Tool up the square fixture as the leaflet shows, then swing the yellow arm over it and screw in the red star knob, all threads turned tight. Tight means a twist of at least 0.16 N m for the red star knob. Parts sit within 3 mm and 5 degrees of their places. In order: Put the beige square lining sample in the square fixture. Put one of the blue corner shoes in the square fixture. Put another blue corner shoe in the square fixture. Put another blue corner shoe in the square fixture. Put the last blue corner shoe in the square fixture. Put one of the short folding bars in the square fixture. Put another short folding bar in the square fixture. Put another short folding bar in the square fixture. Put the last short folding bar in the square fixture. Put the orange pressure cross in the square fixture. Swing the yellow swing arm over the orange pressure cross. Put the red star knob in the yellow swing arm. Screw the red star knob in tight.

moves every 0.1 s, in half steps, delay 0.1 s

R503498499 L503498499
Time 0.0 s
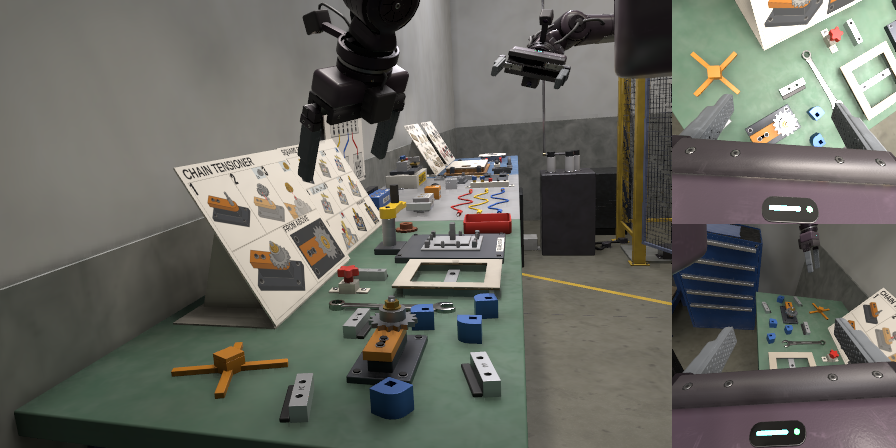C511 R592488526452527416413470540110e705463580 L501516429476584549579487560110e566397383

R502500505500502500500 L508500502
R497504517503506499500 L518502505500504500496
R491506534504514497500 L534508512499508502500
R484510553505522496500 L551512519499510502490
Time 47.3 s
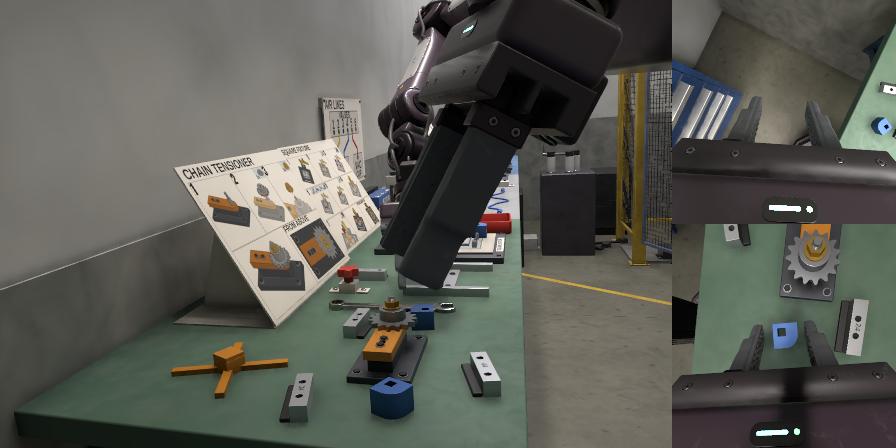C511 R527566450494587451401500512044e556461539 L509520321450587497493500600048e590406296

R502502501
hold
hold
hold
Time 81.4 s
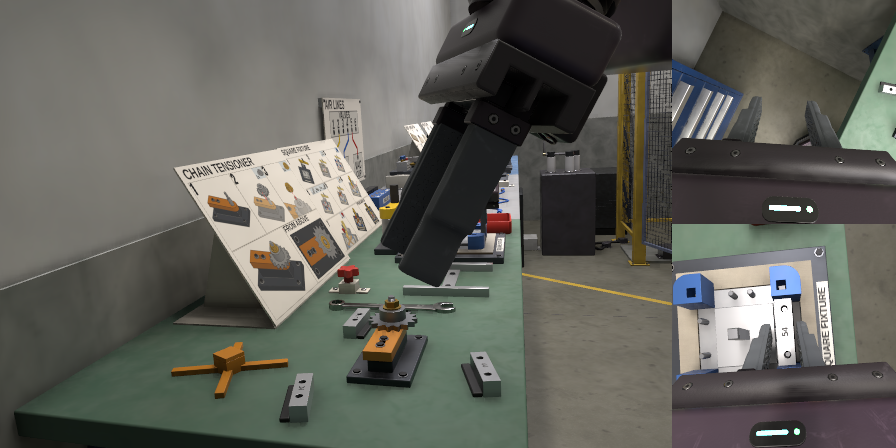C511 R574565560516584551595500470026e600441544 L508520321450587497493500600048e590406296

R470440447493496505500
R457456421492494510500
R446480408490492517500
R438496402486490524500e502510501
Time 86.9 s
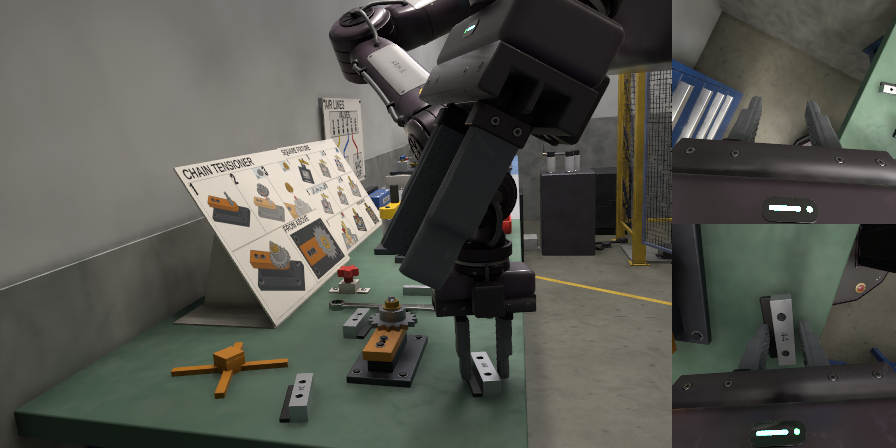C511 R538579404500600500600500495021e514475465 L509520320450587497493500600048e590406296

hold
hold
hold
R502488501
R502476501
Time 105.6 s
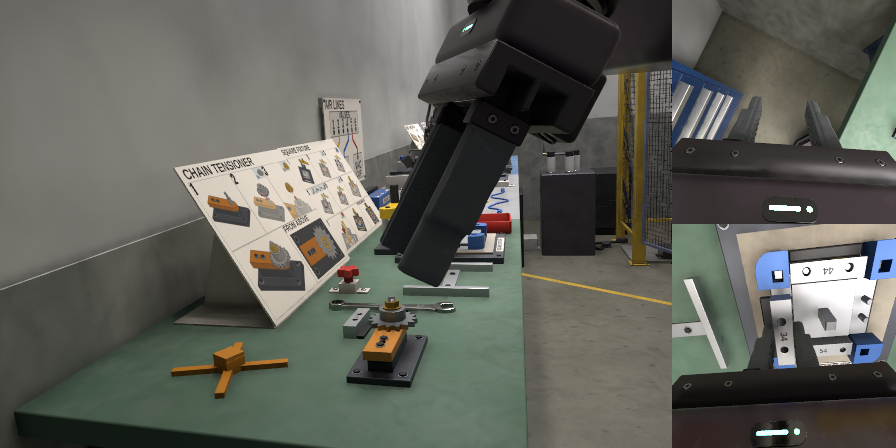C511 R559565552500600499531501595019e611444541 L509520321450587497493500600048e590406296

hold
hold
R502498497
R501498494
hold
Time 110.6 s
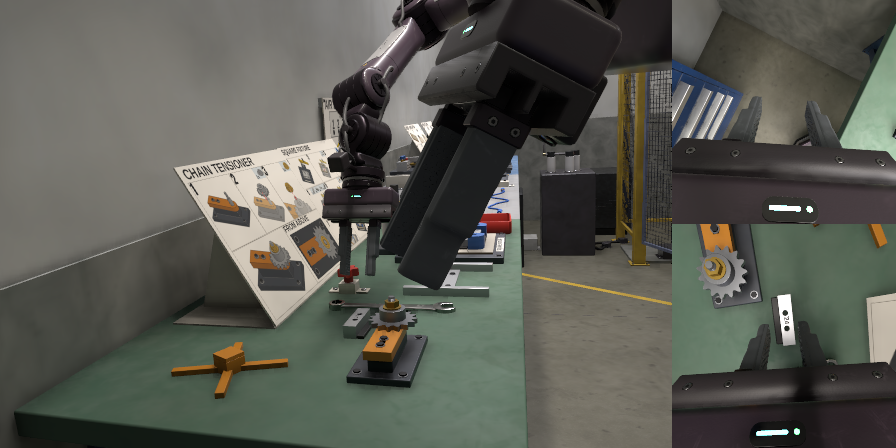C511 R503563453488593465406500533030e544458533 L508520320450587497493500600048e590406296

R502532497
R503520502
R501508503
hold
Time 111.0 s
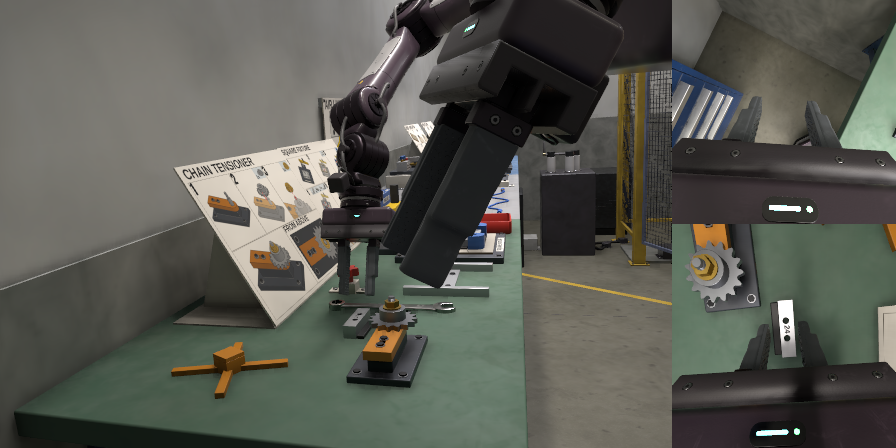C511 R503567452488593464406500533030e542460531 L509520321450587497493500600048e590406296

R502500501
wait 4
R503500504
hold
hold
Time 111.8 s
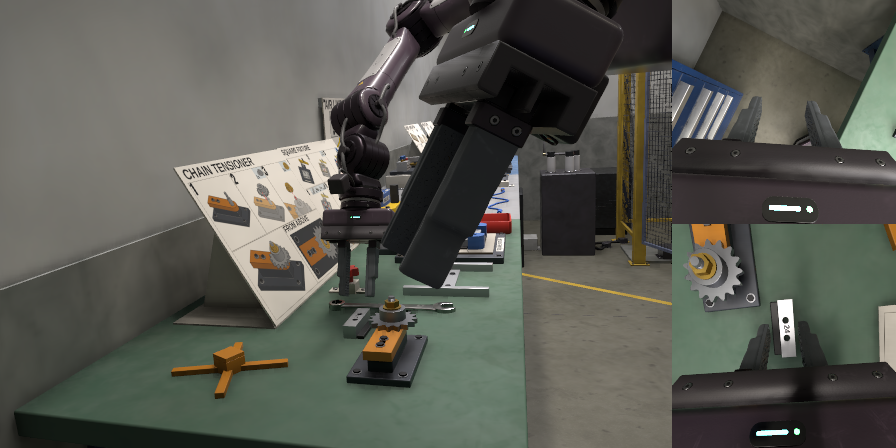C511 R503568453488593464406500533030e543461531 L509520321450587497493500600048e590406296

R502498501
hold
R500502500
R500508500
R499518502
R499528502
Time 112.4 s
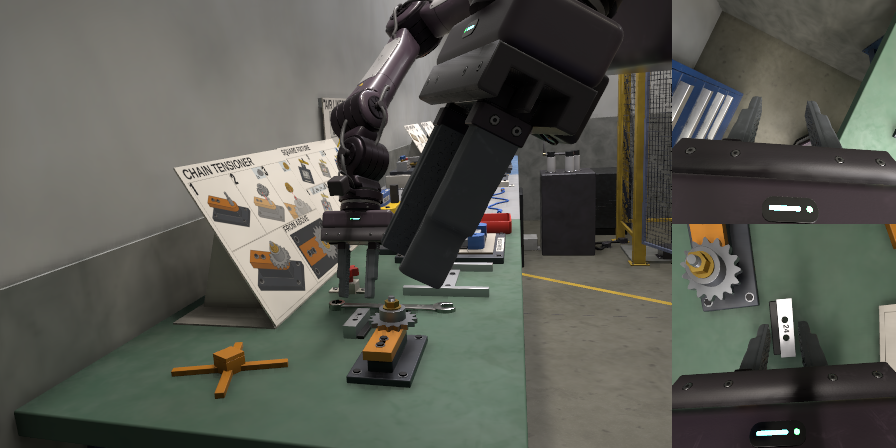C511 R502569453487593464406500533030e542462531 L509520320450587497493500600048e590406296

R500534500
R502532501
R502524501
R502516501
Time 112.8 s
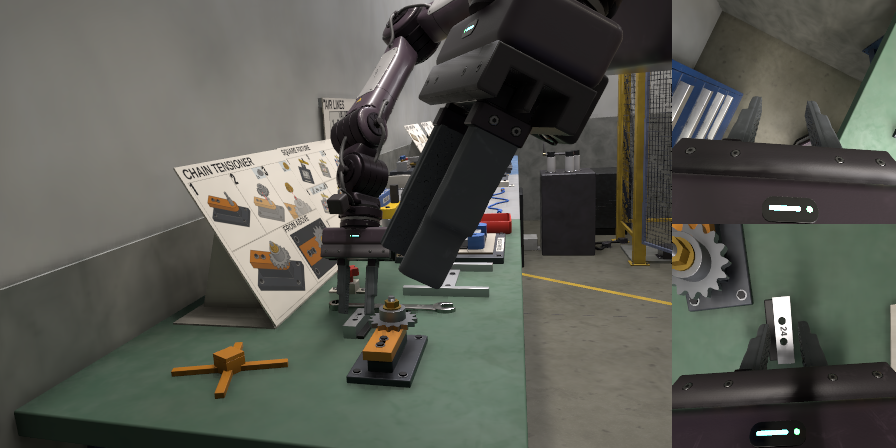C511 R502576453488593464406500533030e540465529 L508520321450587497493500600048e590406296

R502508501
hold
hold
R500498500500500500478
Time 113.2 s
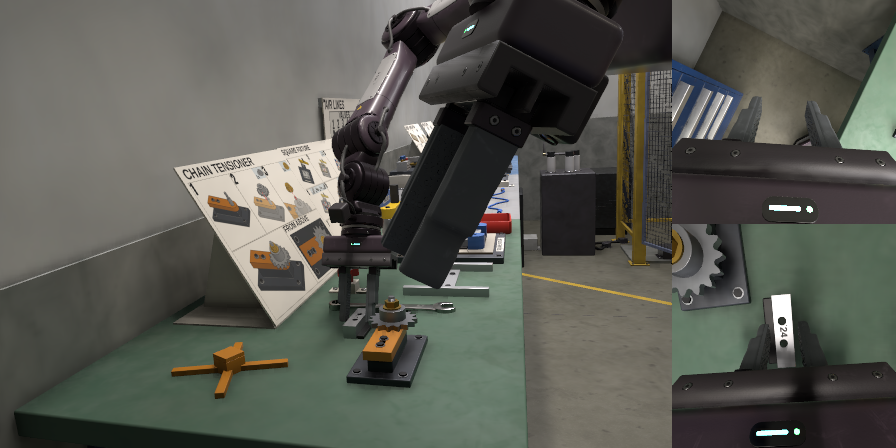C511 R502578453487593464406500533030e540465528 L509520321450587497493500600048e590406296

hold
hold
hold
hold
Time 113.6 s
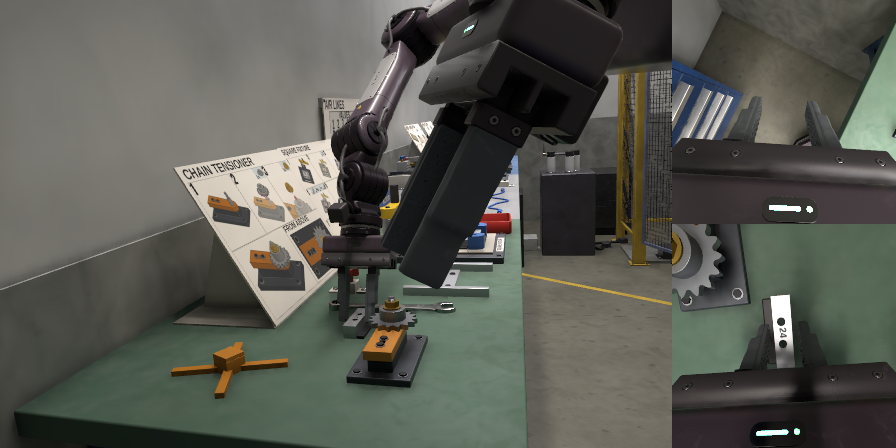C511 R502578453488593464406500533022e540465528 L509520320450587497493500600048e590406296

hold
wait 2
R503488502
R503474502
R503454504500504500500
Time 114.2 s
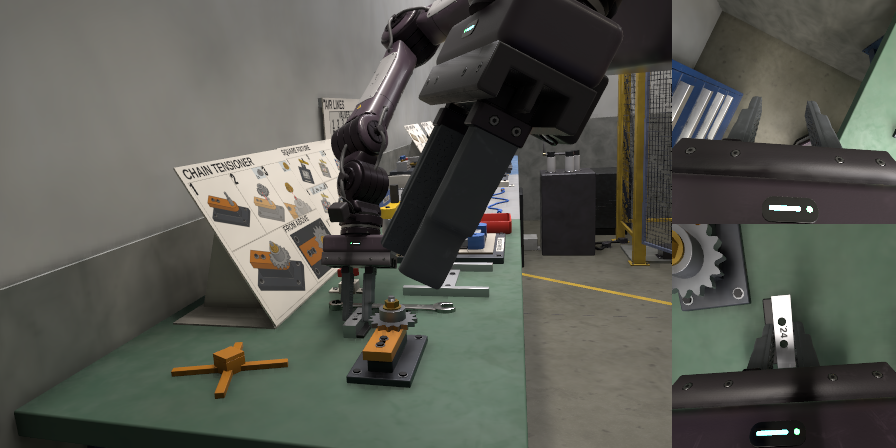C511 R502575453488593464406500533019e541464529 L508520321450587497493500600048e590406296

R504436509500510500500
R513436530499530502500
R520444550501550503500
R526462560503560504500
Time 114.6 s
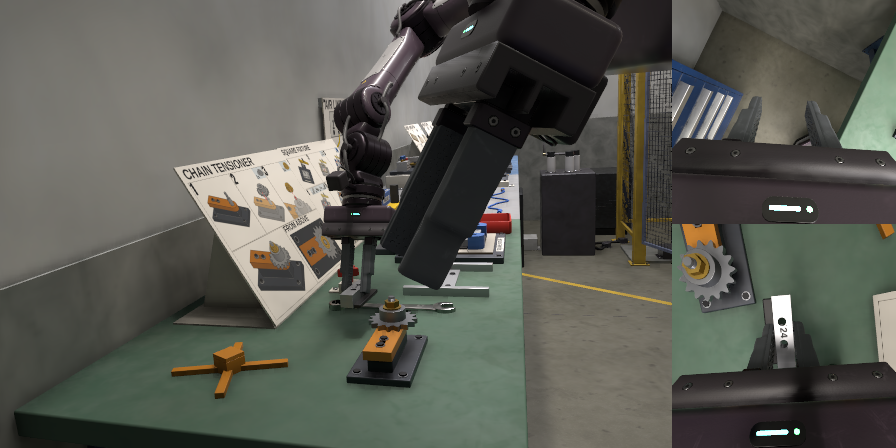C511 R504564458481593467413499548019e552458537 L508520320451587497493500600048e590406296

R525478562504564505500
R524488564506566506500
R524492564506566506500
R527496563504564505500
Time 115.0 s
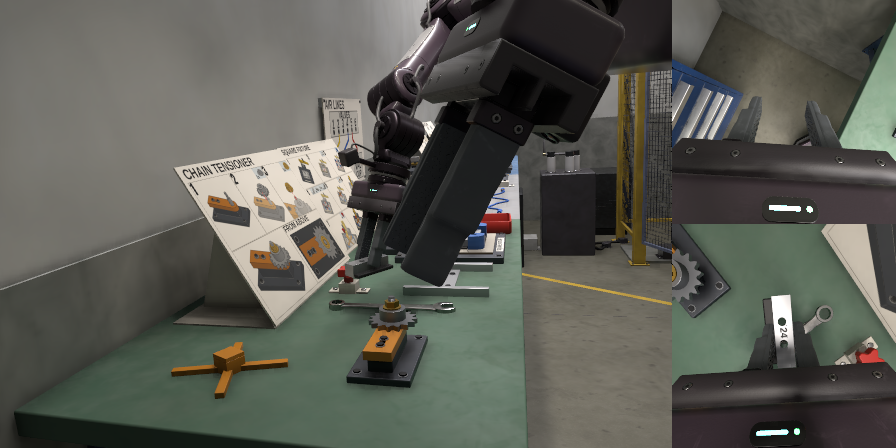C511 R509559472465592484447494584019e565456542 L509520321450587497493500600048e590406296

R527496563504564505500
R529494564502564505500
R530494565497562505500
R531496563494562503500
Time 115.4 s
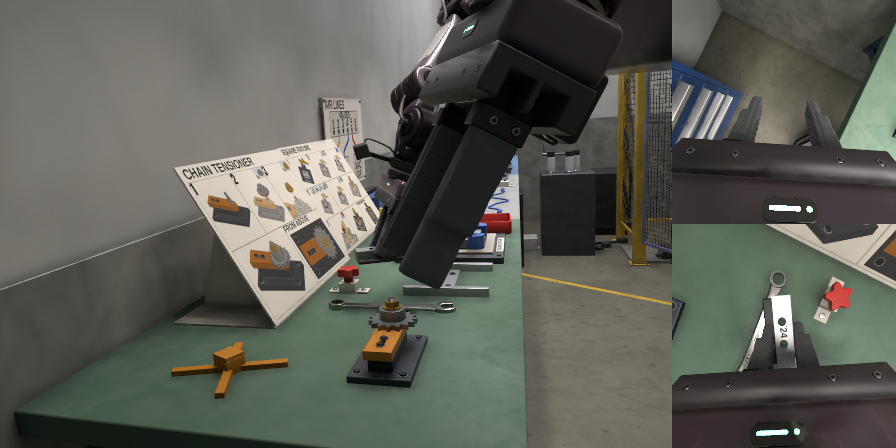C511 R515558486459591505494492599019e573453545 L509520321450587497493500600048e590406296

R532496561491560504500
R531494560490560506500
R532494561490560506500e547486501
R533494560487560507500
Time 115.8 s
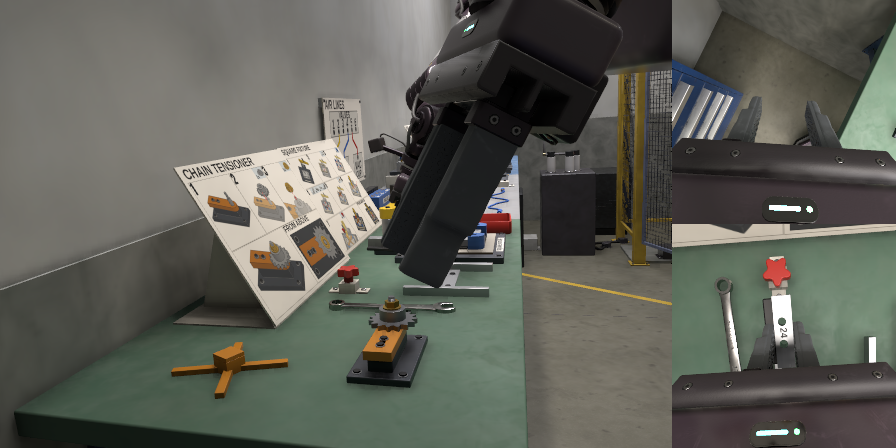C511 R522557502461590519545501589019e583449546 L509520321450587497493500600048e590406296

R532494559486560508500
R533496560489560508500
R531496560488560509500
R531494560488560509500e549492495
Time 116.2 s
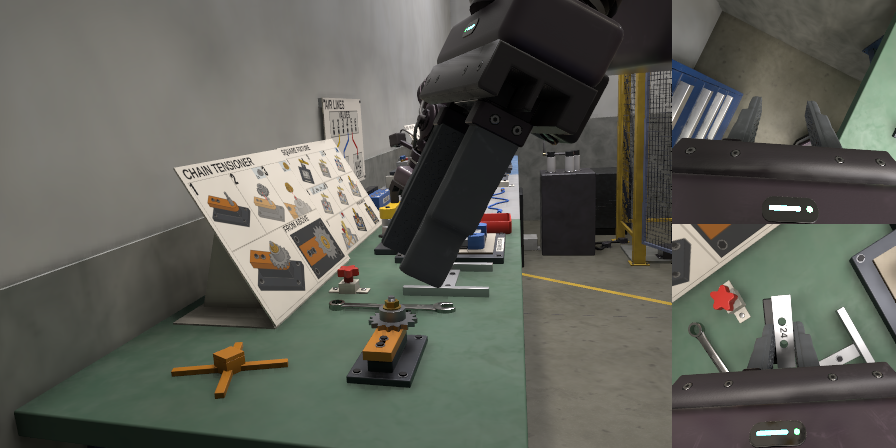C511 R528556513465590525576511563019e594446545 L509520321450587497493500600048e590406296

R533494560490560510500
R534494558490560513500
R534494558490558513500
R533496560490558513500e546498487
